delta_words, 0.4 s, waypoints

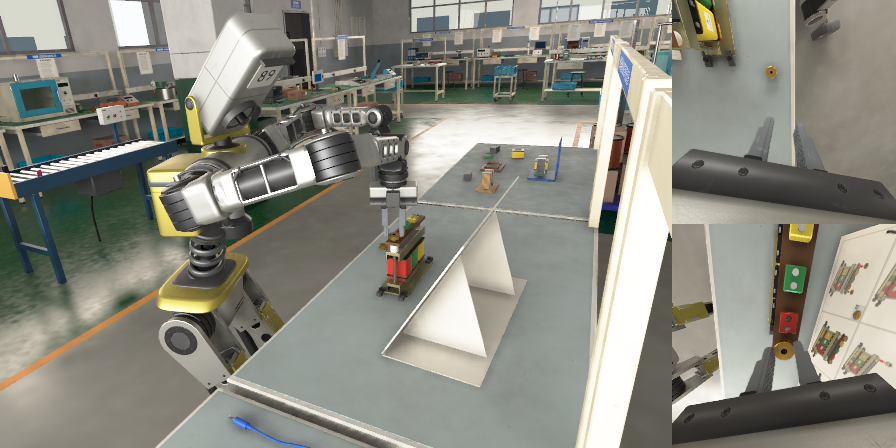R 116 440 1032, 0 100 1, 99 0 -14, 27. L 115 420 1365, 0 100 0, -73 0 69, 29. Base. Camera 612, -2 37 93, 100 6 0

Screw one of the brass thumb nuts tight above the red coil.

R down 1 near 1 cw 55 close 10 L right 0
